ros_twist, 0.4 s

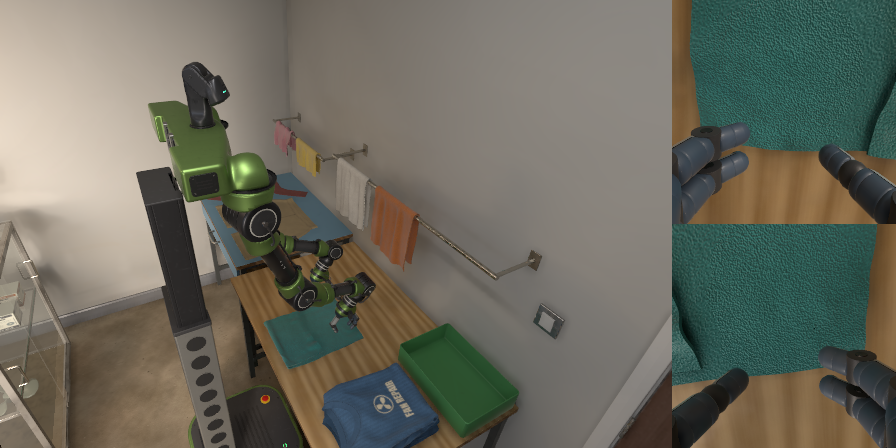R 454 -106 88, 0 8 -100, 100 0 0, 50, tips 0 -34 145, 12 33 147, -12 33 147. L 453 110 88, 0 -9 -100, -100 -1 0, 49, tips 0 34 145, 12 -32 146, -12 -33 146. Base. Camera -160 -1107 1349, 41 73 -54, 88 -48 3

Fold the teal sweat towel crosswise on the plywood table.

right_twist: {linear: {x: 0.097, y: -0.002, z: 0.009}, angular: {x: 0.00, y: 0.00, z: 0.00}}
right_gripper: {position: 0.050}
right_thumb: {thumb_x: 0.000, thumb_y: 0.000, thumb_z: 0.000}
right_index: {index_x: 0.000, index_y: 0.000, index_z: 0.000}
right_middle: {middle_x: 0.000, middle_y: 0.000, middle_z: 0.000}
left_twist: {linear: {x: 0.097, y: 0.000, z: 0.007}, angular: {x: 0.00, y: 0.00, z: 0.00}}
left_gripper: {position: 0.049}
left_thumb: {thumb_x: 0.000, thumb_y: 0.000, thumb_z: 0.000}
left_index: {index_x: 0.000, index_y: 0.000, index_z: 0.000}
left_middle: {middle_x: 0.000, middle_y: 0.000, middle_z: 0.000}
cmd_vel: {linear: {x: 0.000, y: 0.000}, angular: {z: 0.000}}
